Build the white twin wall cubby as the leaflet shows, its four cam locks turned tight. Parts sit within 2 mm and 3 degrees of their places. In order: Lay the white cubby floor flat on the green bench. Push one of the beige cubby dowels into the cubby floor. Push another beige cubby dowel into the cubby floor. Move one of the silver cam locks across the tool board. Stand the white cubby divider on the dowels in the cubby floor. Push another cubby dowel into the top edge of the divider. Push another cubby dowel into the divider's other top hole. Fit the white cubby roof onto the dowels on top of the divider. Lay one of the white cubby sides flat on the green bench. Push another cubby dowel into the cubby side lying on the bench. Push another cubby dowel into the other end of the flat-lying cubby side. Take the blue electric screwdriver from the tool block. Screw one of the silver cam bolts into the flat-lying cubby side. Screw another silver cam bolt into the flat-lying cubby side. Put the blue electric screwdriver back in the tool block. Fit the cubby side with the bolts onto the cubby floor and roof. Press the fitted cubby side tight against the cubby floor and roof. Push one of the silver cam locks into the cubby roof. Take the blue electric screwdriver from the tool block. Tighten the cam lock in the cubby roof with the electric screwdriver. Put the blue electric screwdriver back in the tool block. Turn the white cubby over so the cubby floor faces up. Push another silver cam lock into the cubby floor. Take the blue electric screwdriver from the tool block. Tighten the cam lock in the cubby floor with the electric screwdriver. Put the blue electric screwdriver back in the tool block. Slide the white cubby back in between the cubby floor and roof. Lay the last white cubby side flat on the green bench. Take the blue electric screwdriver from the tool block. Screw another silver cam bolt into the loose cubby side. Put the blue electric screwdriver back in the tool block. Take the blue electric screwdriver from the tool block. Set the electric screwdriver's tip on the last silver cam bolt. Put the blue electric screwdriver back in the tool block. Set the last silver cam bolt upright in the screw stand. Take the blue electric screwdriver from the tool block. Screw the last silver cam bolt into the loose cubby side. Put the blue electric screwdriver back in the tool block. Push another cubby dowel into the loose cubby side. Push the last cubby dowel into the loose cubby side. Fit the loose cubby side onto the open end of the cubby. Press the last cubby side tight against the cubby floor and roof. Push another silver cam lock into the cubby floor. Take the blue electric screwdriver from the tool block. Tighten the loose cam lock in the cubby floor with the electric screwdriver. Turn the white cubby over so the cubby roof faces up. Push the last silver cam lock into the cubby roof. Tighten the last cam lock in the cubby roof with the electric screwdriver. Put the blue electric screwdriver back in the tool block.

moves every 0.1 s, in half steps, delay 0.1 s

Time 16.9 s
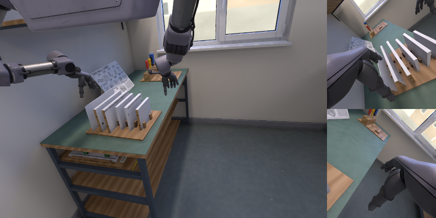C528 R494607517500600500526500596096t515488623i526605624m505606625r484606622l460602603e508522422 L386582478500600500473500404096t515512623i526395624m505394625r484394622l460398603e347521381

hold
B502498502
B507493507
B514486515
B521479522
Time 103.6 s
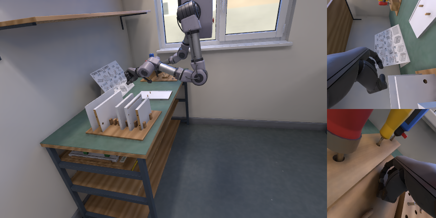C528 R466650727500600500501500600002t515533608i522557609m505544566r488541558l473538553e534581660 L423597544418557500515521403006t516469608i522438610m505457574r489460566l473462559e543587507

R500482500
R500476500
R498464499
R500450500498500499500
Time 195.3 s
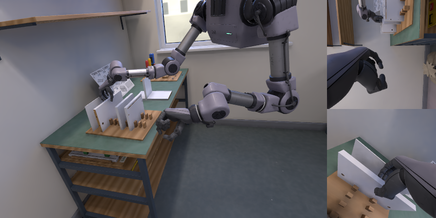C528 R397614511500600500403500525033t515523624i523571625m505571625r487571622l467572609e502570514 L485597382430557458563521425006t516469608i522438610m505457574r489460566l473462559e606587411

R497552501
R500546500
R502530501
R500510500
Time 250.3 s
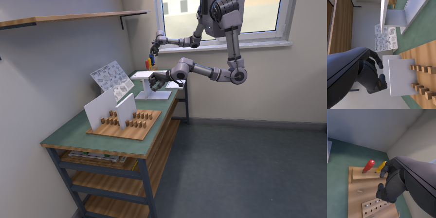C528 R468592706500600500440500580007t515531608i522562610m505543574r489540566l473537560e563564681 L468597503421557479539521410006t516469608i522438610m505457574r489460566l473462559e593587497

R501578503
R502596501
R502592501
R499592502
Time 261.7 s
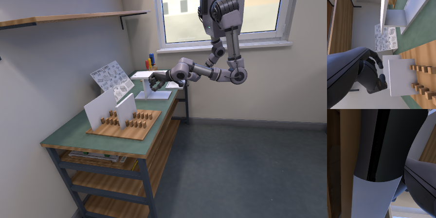C528 R509645679476531592404476484000t516536608i521553609m505545564r488543556l472540551e606582643 L468597503421557479539521410006t516469608i522438610m505457574r489460566l473462559e593587497

R502502496512500503500r500499502l500499502
Rm500499502r500499502l500499502
R500500500t501503499m500499502r500499502
hold
Rt501502499m500500501
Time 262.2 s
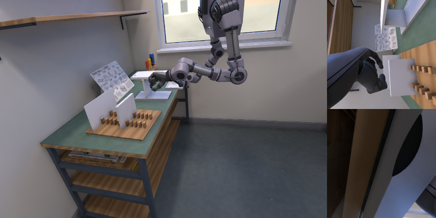C528 R510645679476526593405475482000t515536609i521553609m505544566r488541559l473539554e604583642 L468597503421557479539521410006t516469608i522438610m505457574r489460566l473462559e593587497

Rt500501500i500499500m500500499
Rt500499500i500501500r500500499
hold
Rt500498500i500502500
hold
Rt500496500i500503500
Rt500495500i500507500m500500503r500500503l500499502
Rt500497500m500500506r500499505l500499504
Rm500500506r500499505l500499504
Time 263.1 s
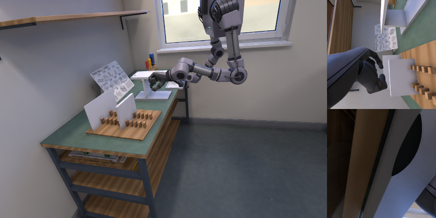C528 R510645679476526593405475482005t515531609i522559609m505543568r488541560l473538555e604583642 L468597503421557479539521410006t516469608i522438610m505457574r489460566l473462559e593587497

Rm500500505r500499504l500500503
Rr500500503l500500502
hold
hold
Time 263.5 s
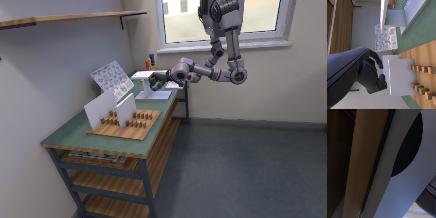C528 R510645679476526593405475482007t515531609i522562609m505543574r489540565l473538559e604583642 L468597503421557479539521410006t516469608i522438610m505457574r489460566l473462559e593587497

R500482500
R502464501498500499500
R507468505488500497500
R510480506478500495500
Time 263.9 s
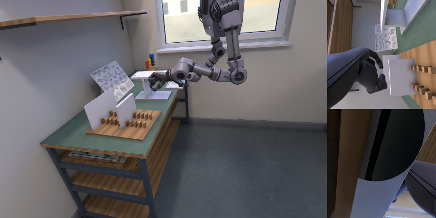C528 R510640679476528593405476483007t515531609i522562609m505543574r489540566l473538559e609580643 L468597503421557479539521410006t516469608i522438610m505457574r489460566l473462559e593587497

R514490508470500494500
R514494508466500493500
R514500508469500491500
R511504505474500494500
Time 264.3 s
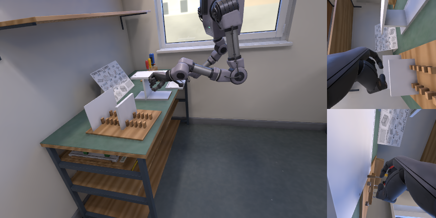C528 R513639680478549584403478488007t515531609i522562609m505543574r489540566l473538559e615576648 L468597503421557479539521410006t516469608i522438610m505457574r489460566l473462559e593587497

R506510502484500496500
R502516501
R502518501
R503518499
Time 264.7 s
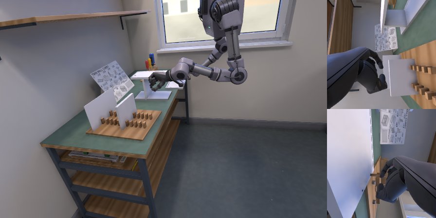C528 R514642681480558579403479490007t515531609i522562609m505543574r489540566l473538559e615575649 L468597503421557479539521410006t516469608i522438610m505457574r489460566l473462559e593587497

R503516499
R505522498
R508526497i500501502
R508526497
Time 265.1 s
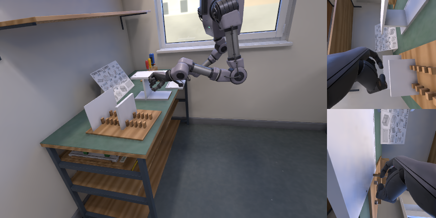C528 R514644681479557579403478490007t515531609i522561608m505543574r489540566l473538559e614576649 L468597503421557479539521410006t516469608i522438610m505457574r489460566l473462559e593587497

R510526498i500501503
R510526496i500502504
Ri500502505
Ri500503506
R510522496
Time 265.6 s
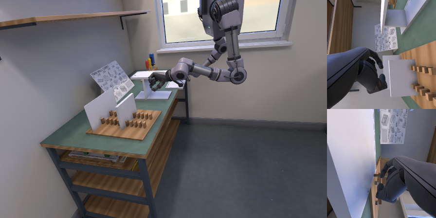C528 R513644681478557579403477490006t515531609i522560607m505543574r489540566l473538559e614576649 L468597504421557479539522410006t516469608i522438610m505457574r489460566l473462559e593587497

R509510495i500504506
R505496498i500504506
R503478499
R497462501
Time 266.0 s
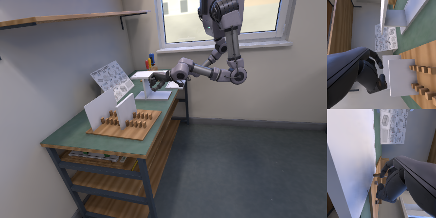C528 R514643681479558579403478490008t515531609i522563613m505543574r489540566l473538559e616575649 L468597503421557479539521410006t516469608i522438610m505457574r489460566l473462559e593588497

R497464501i500499498
R500478500i500498497
Ri500498497
R500498500i500499498
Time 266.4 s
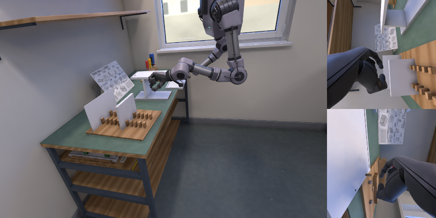C528 R514637681480558579403479490007t515531609i522563611m505543574r489540566l473538559e618574650 L468597503421557479539521410006t516469608i522438610m505457574r489460566l473462559e593588497

hold
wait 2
B503499500
B515496500
B530492500
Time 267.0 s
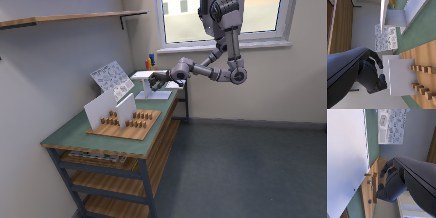C528 R514637681480558579403479490007t515531609i522562610m505543574r489540566l473538559e616574650 L468597503421557479539521410006t516469608i522438610m505457574r489460566l473462559e591587497

B544488500
B551485499
B552485499
B547487499
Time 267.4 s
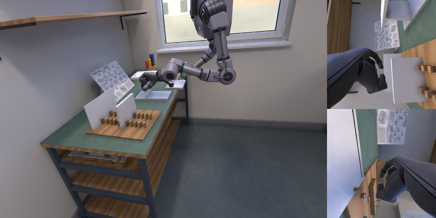C528 R494636686480557579403479490007t515531609i522562610m505543574r489540566l473538559e595574656 L448597509420557479539521410006t516469608i522438610m505457574r489460566l473462559e570587503

B539489500
B523493500
hold
hold
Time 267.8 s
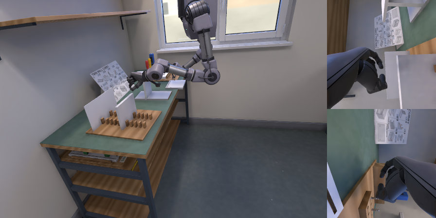C528 R479636691480557579403479490007t515531609i522562610m505543574r489540566l473538559e584574659 L433596513421557479539521410006t516469608i522438610m505457574r489460566l473462559e558588506

hold
hold
hold
hold
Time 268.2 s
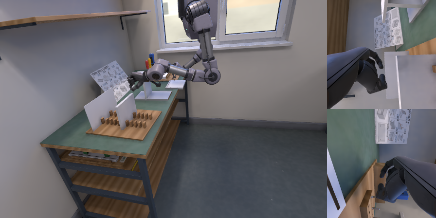C528 R481636690480558579403479490007t515531609i522562610m505543574r489540566l473538559e584574659 L434597512421557479539521410006t516469608i522438610m505457574r489460566l473462559e559587506

R492482536512502492500
R483464573524502484500
R480458591529504477500
R485464589526504474500
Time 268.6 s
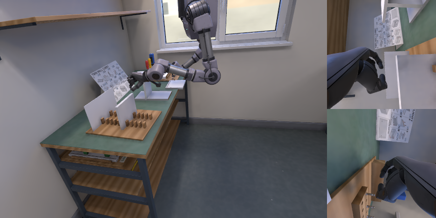C528 R479631700485550585401488489007t515531609i522562610m505543574r489540566l473538559e581573666 L434597512421557479539521410006t516469608i522438610m505457574r489460566l473462559e559587506

R491470585523504471500
R496478583519506469500
R503496581512506466500
R511512578504506465500
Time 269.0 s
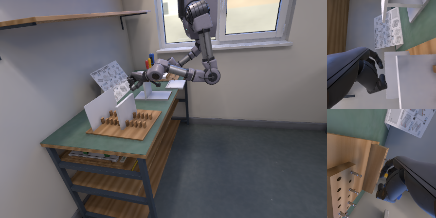C528 R477626719497538593401511493007t515531609i522562610m505543574r489540566l473538559e575569676 L434597513421557479539521410006t516469608i522438610m505457574r489460566l473462559e559587506

R514516575498506462500
R517516574496506462500
R517516570494502463500
R516514565493500465500
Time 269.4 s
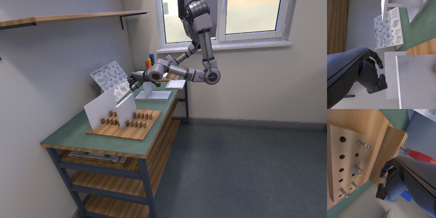C528 R481629735511537592407538496007t515531609i522562610m505543574r489540566l473538559e569566684 L434597513421557479539521410006t516469608i522438610m505457574r489460566l473462559e559587506

R517510563491500464500
R517508559489498463500
R514508555484494465500
R515506552483492467500
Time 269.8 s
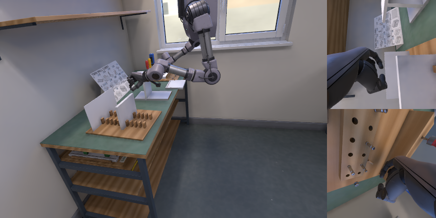C528 R485631749520539590421561491007t515531609i522562610m505543574r489540566l473538559e562561692 L434597512421557479539521410006t516469608i522438610m505457574r489460566l473462559e559587506

R513502547481492468500
R513500542477490471500
R513506536473492476500
R517512531469496481500
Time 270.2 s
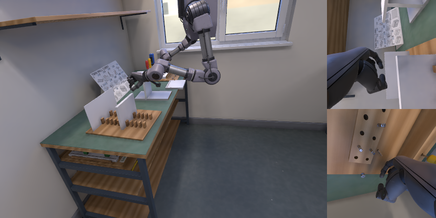C528 R488632758524548585438574476007t515531609i522562610m505543574r489540566l473538559e556555698 L434597512421557479539521410006t516469608i522438610m505457574r489460566l473462559e559587506

R517516522466498488500
R513512516463498495500
R507508509462498502500
R498502504463498506500
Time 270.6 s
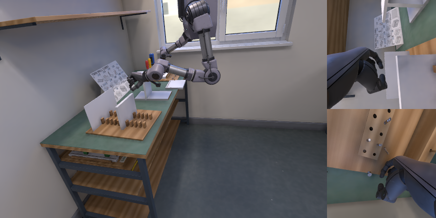C528 R491636762526566571444570456007t515531609i522562610m505543574r489540566l473538559e550549703 L434597512421557479539521410006t516469608i522438610m505457574r489460566l473462559e559587506

R491498496463498511500
R482494491465500516500
R479500476467508517500
R479508461471516514500
